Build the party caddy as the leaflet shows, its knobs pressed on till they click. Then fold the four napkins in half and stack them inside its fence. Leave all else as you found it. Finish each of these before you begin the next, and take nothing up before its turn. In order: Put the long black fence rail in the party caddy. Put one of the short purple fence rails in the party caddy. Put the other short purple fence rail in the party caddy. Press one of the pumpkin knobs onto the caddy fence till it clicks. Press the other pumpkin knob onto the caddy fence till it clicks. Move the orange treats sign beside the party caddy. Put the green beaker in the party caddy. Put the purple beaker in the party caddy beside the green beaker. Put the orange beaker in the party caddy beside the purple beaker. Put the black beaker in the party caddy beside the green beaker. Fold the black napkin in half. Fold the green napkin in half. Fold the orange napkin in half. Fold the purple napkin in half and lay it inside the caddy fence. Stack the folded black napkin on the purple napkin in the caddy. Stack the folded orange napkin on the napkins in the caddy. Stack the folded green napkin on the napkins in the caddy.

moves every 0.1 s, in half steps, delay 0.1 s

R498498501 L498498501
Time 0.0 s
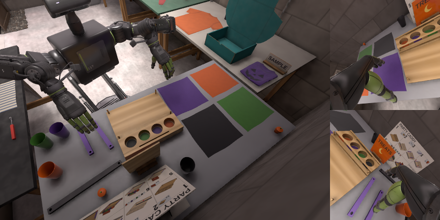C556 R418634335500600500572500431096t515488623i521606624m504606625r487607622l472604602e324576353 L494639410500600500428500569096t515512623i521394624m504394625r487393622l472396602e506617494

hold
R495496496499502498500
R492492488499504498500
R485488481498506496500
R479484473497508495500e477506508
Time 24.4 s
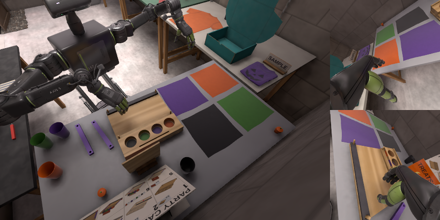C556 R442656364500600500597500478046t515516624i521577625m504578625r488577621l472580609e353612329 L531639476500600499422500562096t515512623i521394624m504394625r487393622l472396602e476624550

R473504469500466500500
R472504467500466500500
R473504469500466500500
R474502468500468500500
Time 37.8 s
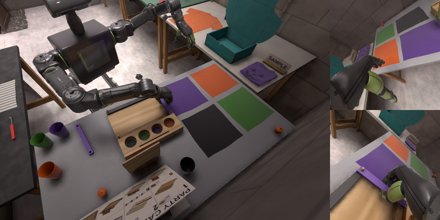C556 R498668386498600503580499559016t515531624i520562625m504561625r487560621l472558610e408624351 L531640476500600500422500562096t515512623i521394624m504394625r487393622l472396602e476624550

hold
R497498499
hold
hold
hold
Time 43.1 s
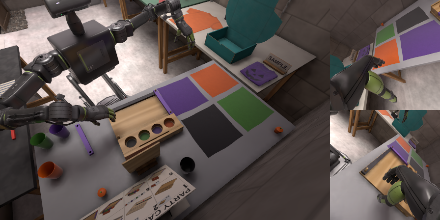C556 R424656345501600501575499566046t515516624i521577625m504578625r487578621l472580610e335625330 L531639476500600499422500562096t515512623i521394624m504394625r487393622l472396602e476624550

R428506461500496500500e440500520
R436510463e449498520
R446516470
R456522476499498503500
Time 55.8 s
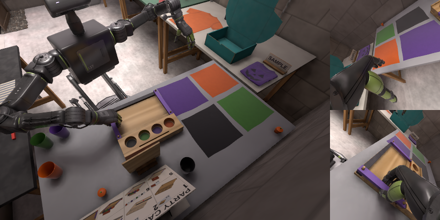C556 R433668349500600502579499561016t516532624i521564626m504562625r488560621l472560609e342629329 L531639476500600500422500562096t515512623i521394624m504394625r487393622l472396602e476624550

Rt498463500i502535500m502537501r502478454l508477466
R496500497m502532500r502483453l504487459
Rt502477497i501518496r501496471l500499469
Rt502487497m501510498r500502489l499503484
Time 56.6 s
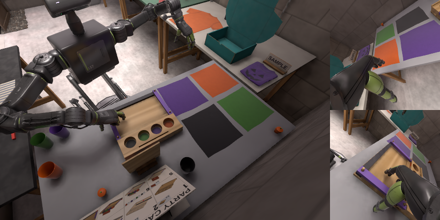C556 R433669349499600502579499562096t515488623i524605624m506606625r490540567l479539560e342630329 L531639476500600500422500562096t515512623i521394624m504394625r487393622l472396602e476624550

R497490499
R499480498
R499472498500502500500
R499464494500504500500e499480498
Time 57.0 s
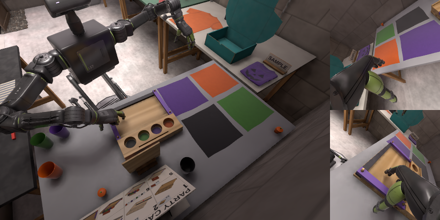C556 R433667349500600502579499562096t515488623i524606624m506606625r490540566l479539560e342629329 L531639476500600500422500562096t515512623i521394624m504394625r487393622l472396602e476624550

R496462488500508500500t500509501i500496501m500494500
R493462479498514501500t500517501i500488501m500487500
R492466472497520499500t500516501i500487501m500487501
R491470466499526498500t500513500i500489499m500487500
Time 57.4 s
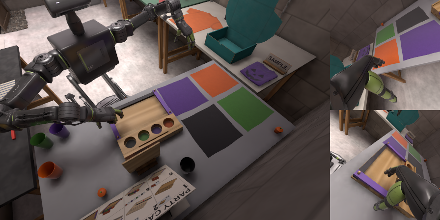C556 R433659346499600502582500557088t515496624i524600626m506600625r490540566l479539560e341625329 L531640476500600500422500562096t515512623i521394624m504394625r487393622l472396602e476624550

R490474460500530500500t500512500i500490499m500488500
R490478455498532501500t500507500i500489500m500488500
R491482453497532499500t500506500i500494500m500495500
R494486449497532499500t500500501i500499500m500499500
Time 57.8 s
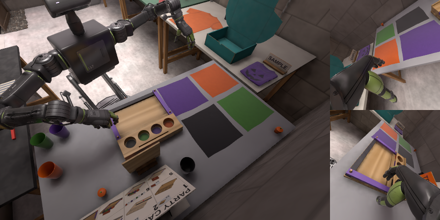C556 R431653338500600501593500538057t515512624i524585625m506584625r490540566l479539560e337623330 L531639476500600500422500562096t515512623i521394624m504394625r487393622l472396602e476624550

R497490447498532501500t500508500i500497500m500497500r500500499l500501499
R499496446500532500500t500501500m500497500r500500501l500501500
R502500443500532500500t501510499i499494500m500495499r500500499l500500499
R502502443500534500500t500497500i500499500m500499500r500500501l501500500e498492501
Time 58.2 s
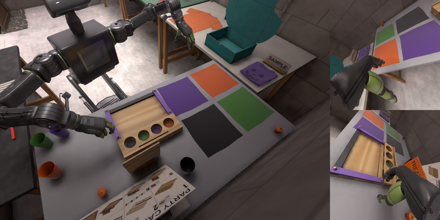C556 R430651327500600500599500515048t515517625i524580625m506580625r490540566l478539559e335622330 L531639476500600500422500562096t515512623i521394624m504394625r487393622l472396602e476624550

R502502443497534499500t500497500m500501500
R501500441497534499500
R503500440500534500500
R503500440500532500500
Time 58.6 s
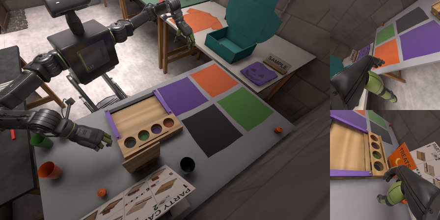C556 R431652314500600500599500489049t515515624i524579625m506579625r490540566l479539559e335621330 L531639476500600500422500562096t515512623i521394624m504394625r487393622l472396602e476624550

R504502442498532501500
R502502443497532499500
R502500443497532499500
R502500443500534500500
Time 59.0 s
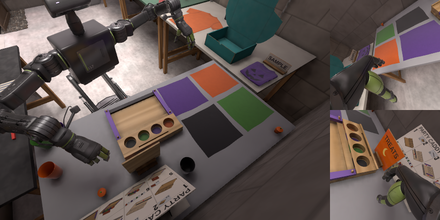C556 R432652302500600500594500465050t515514624i524579625m506579625r490540566l479539559e338621330 L531639476500600500422500562096t515512623i521394624m504394625r487393622l472396602e476624550

R504500442500534500500
R502502443498532501500e521492498
R502502443497532499500e524488499 Le501502502
R502502443497532499500
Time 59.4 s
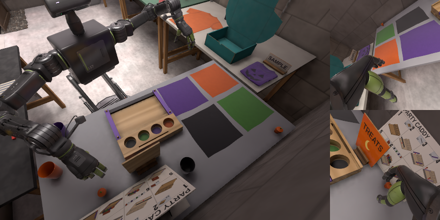C556 R433653289500600501582501443050t515514624i524579625m506579625r490540566l479539559e343620329 L531639476500600500422500562096t515512623i521394624m504394625r487393622l472396602e476623550

R502502447498530501500
R504502451500528500500
R504510455500524500500
R505518466498516501500
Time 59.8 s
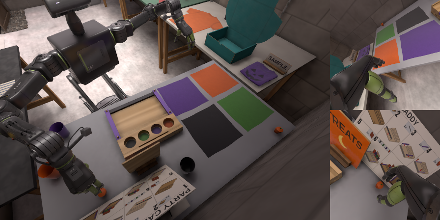C556 R434654278500600500567500426050t515514624i524579625m506580625r490540566l479539559e350618329 L531639476500600500422500562096t515512623i521394624m504394625r487393622l472396602e476624550

R506522477497510499500
R505524484499506498500
R505526488
R505522493
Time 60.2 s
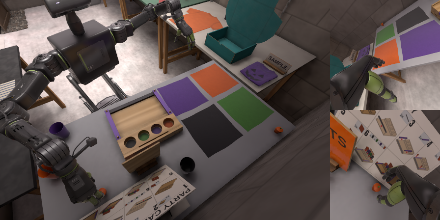C556 R435658272500600500560500420050t515514624i524579625m506580625r490540567l479539559e355620328 L531639476500600500422500562096t515512623i521394624m504394625r487393622l472396602e476624550

R504520495
R503514496
R501508497
hold
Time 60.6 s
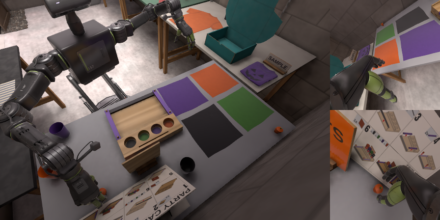C556 R437663270500600500560500420050t515514624i524579625m506580625r490540567l479539559e356622328 L531640476500600500422500562096t515512623i521394624m504394625r487393622l472396602e476624550

hold
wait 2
R498502501
R498504501
R498510501
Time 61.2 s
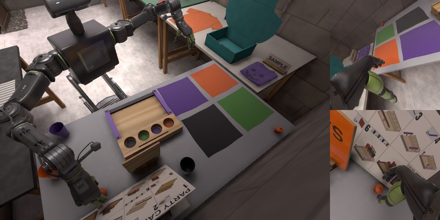C556 R437664270500600500560500420050t515514624i524579625m506580625r490540567l479539559e356622328 L531640476500600500422500562096t515512623i521394624m504394625r487393622l472396602e476624550

R498516501
R498520501
R496520502
R496520502
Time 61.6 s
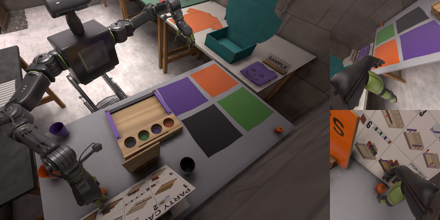C556 R437667270500600500560500420050t515514624i524579625m506580625r490540567l479539559e356624328 L531640476500600500422500562096t515512623i521394624m504394625r487393622l472396602e476624550

R497518499
R497512499
R498506501
R498502501
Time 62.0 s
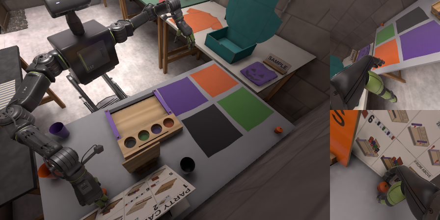C556 R437671270500600500560500420050t515514624i524579625m506580625r490540567l479539559e356626328 L531639476500600500422500562096t515512623i521394624m504394625r487393622l472396602e476624550

hold
Rt500505500i500495500m500495500
hold
Rt500505500i500495500m500495500
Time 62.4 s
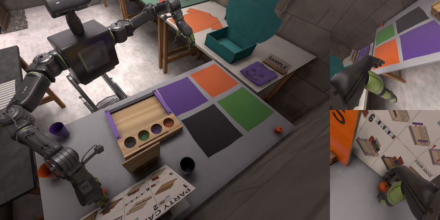C556 R437672270500600500560500420045t515516624i524577625m506577625r490540567l479539559e356626328 L531639476500600500422500562096t515512623i521394624m504394625r487393622l472396602e476624550

Rt500504500i500495500m500495500
Rt500504500i500495500m500496500
Rt500504500i500495500m500496500
Rt500504500i500495500m500496500
